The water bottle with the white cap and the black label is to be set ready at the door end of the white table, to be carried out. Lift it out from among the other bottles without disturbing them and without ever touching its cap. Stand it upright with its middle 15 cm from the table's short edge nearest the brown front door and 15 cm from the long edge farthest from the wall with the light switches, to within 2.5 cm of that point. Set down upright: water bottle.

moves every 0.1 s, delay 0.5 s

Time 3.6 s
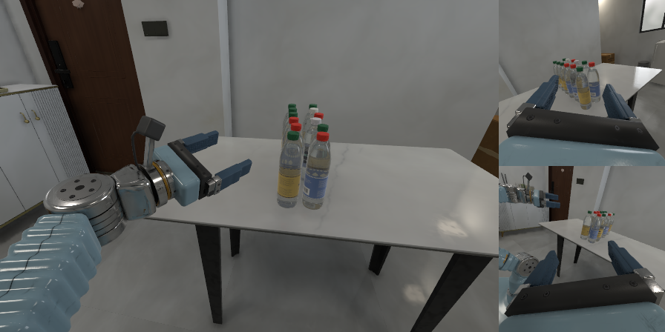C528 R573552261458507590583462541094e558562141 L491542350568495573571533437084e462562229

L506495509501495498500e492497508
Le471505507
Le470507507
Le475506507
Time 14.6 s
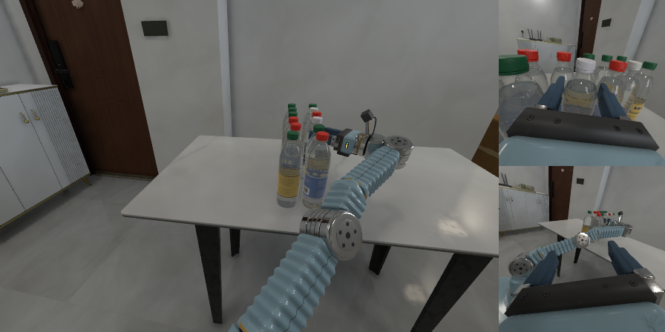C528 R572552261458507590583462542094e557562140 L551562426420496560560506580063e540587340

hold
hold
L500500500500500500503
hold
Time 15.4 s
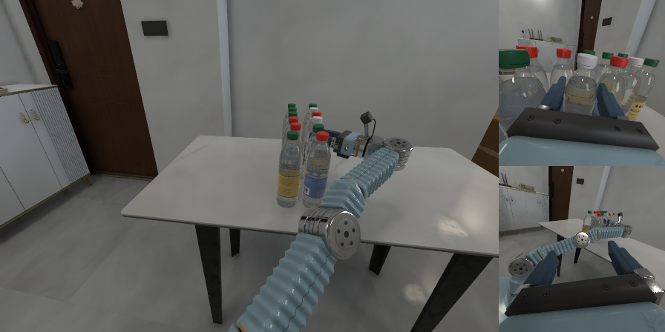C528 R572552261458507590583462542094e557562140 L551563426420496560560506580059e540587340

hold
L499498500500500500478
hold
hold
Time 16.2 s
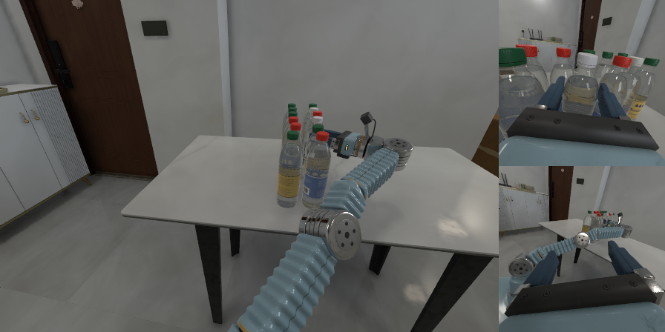C528 R572552261458507590583462542094e557562140 L551564426420496560560507580062e540587340

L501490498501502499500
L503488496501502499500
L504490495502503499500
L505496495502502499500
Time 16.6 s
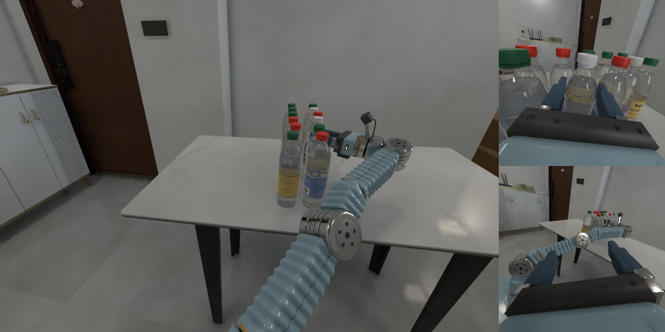C528 R572552261458507590583462542094e557562140 L551564426420497561560507580056e540587340

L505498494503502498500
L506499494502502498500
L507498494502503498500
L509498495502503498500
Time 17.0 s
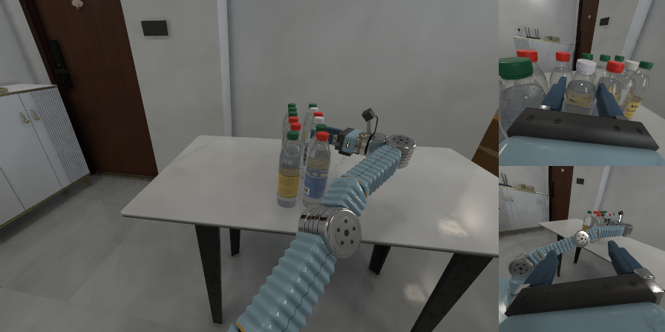C528 R572552261458507590583462542094e557562140 L552561426422497563563505578057e539585339

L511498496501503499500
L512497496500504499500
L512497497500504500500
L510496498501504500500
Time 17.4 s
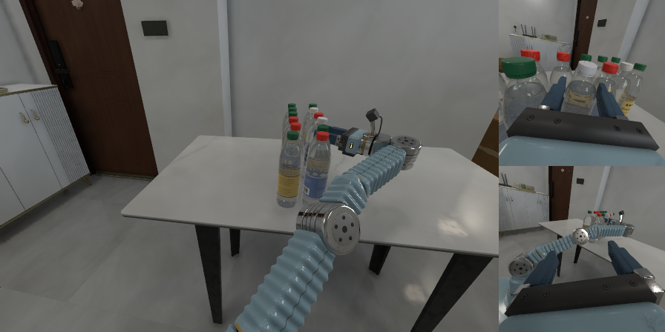C528 R572552261458507590583462542094e557562140 L554560424424497565565502576058e538582338

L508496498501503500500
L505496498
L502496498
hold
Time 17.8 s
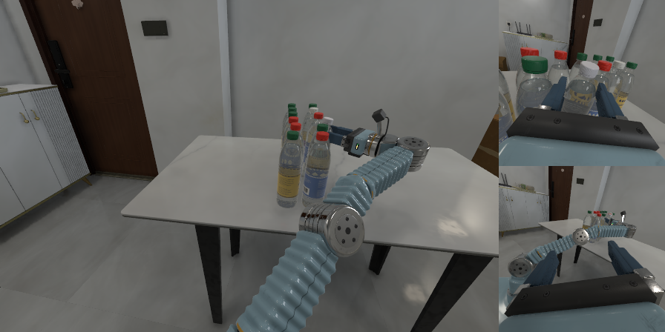C528 R572552261458507590583462542094e557562140 L559560422427497568568500573055e539582337

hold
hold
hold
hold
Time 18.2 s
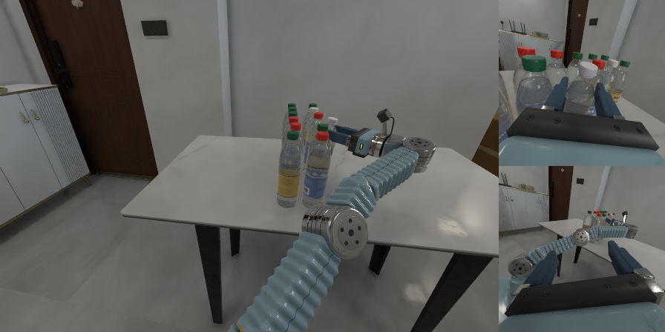C528 R572552261458507590583462542094e557562140 L562560422429497571571500571051e540582336

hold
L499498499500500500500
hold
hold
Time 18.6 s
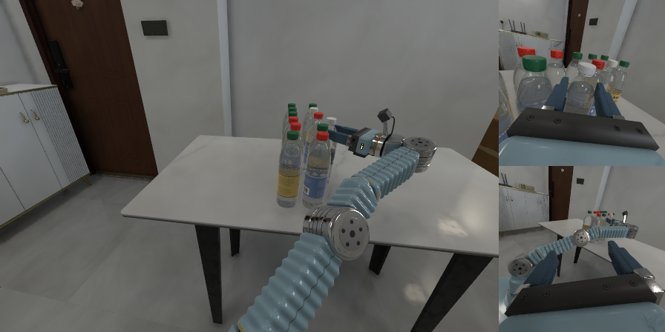C528 R572552261458507590583462542094e557562140 L562560422429497571571500571050e540582336

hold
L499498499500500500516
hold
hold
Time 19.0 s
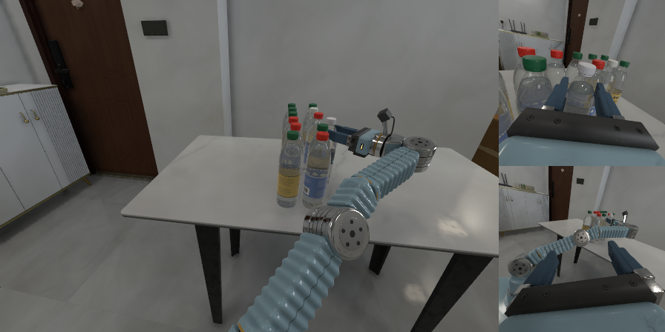C528 R572552261458507590583462542094e557562140 L562560422429498571571500571050e540582336

hold
hold
hold
L499500500
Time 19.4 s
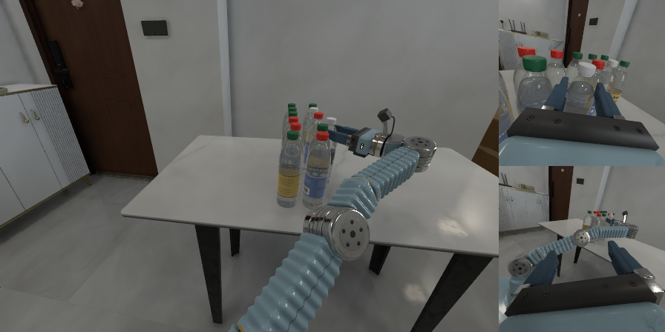C528 R572552261458507590583462542094e557562140 L562559422429498571571500571058e541582336

L497504501
L496508502501499501500
L496512503
L497514504501498500500
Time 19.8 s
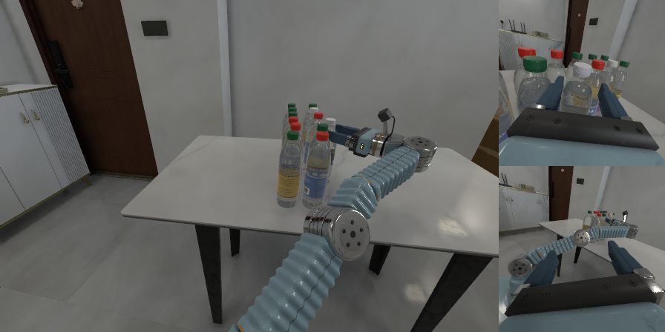C528 R572552261458507590583462542094e557562140 L562559422429498571571500571066e541582336

L497513504
L497510503500499500500
hold
hold
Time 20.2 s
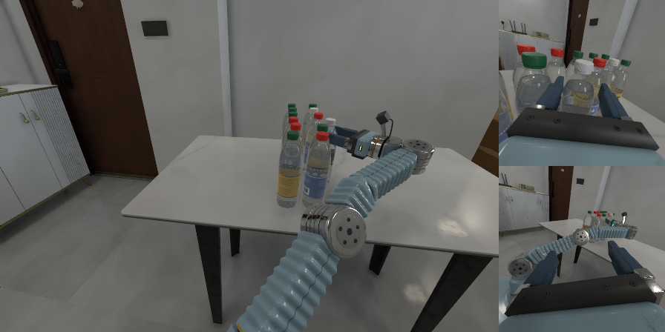C528 R572552261458507590583462542094e557562140 L561561422429496570570500571066e539582337

hold
L499499499500500499477
hold
hold
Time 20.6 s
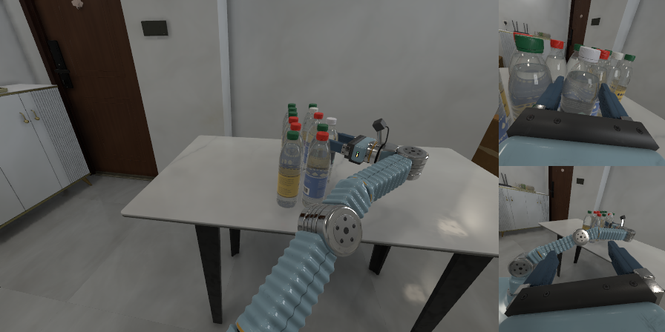C528 R572552261458507590583462542094e557562140 L561566424428496569569500572066e538583338

L499499500500500500500
hold
hold
hold
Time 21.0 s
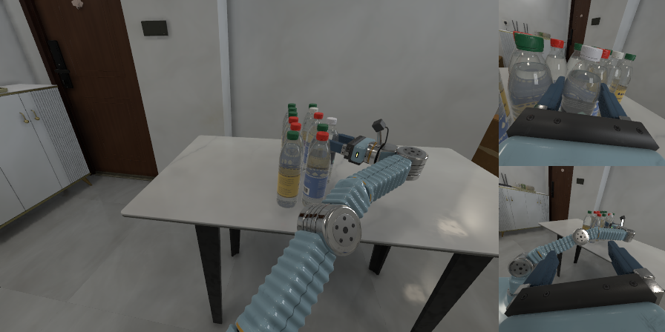C528 R572552261458507590583462542094e557562140 L561566424428496569569500572062e538583338

hold
L499498499
L500494499
L501490497500501499500
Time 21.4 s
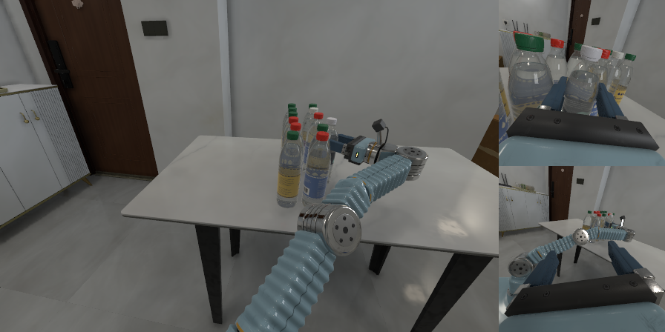C528 R572552261458507590583462542094e557562140 L561566424428496569569500572056e538583338

L504488493500502499500
L506489489
L508492486500502501500
L509494485501502501500
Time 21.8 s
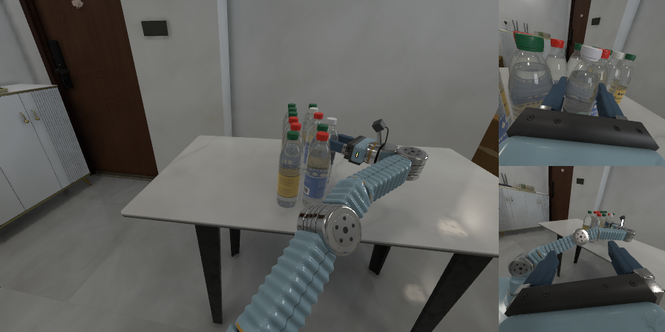C528 R572552261458507590583462542094e557562140 L561566424428496569569500572056e538583338

L509494483501503500500
L509494484501503500500
L507494486
L504495490500502500500
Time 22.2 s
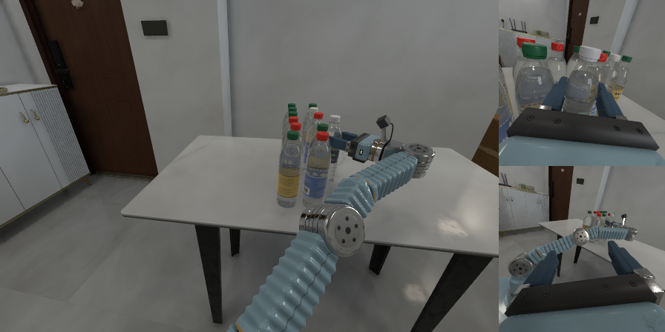C528 R572552261458507590583462542094e557562140 L563564421429498570570500571055e539581337

hold
hold
hold
hold
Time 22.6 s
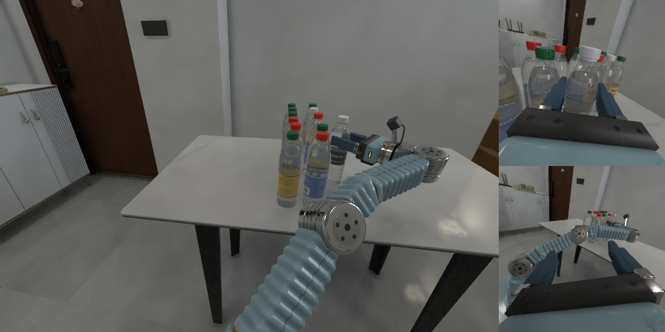C528 R572552261458507590583462542094e557562140 L567562415432497573573500568055e537577335

L500497498
L502496494501502501500
L505495488501505501500
L507492480501509501500
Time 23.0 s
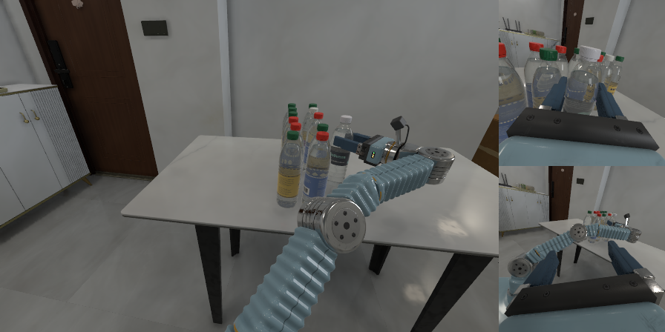C528 R572552261458507590583462542094e557562140 L567562413433497574574500567055e536576334

L506490473501511501500
L503488465501514501500
L498486459500516500500
L492485452500518500500
